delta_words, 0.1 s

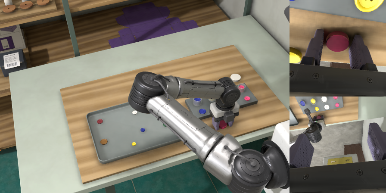R 343 664 1155, 0 100 0, 95 0 32, 94. L 240 1103 935, 0 100 0, 96 0 29, 44. Base. Camera 1949, -4 71 70, 100 5 0

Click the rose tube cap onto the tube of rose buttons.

L right 0 close 37 B500500500
